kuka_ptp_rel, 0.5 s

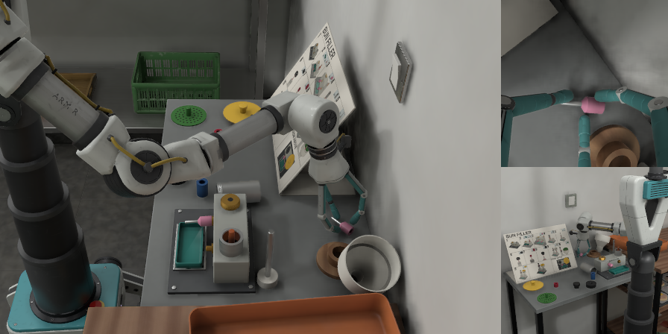R joints 40 15 -47 71 23 -80 108, 711 -164 -19, 30 -7 -95, 29 -94 16, 32, tips 0 -23 199, 19 11 199, -19 11 199. Torso joints 481. Camera 397 -1047 897, 9 76 -64, 100 -9 3

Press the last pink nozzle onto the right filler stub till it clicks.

PTP_REL {A1 0.13, A2 -0.02, A3 -0.03, A4 -0.32, A5 0.25, A6 0.24, A7 -0.60}
GRIP(4.9)
SET_thumb({thumb_x 0.0, thumb_y 11.4, thumb_z -4.8})
SET_index({index_x -14.3, index_y -9.1, index_z -6.2})
SET_middle({middle_x 14.6, middle_y -7.9, middle_z -5.9})
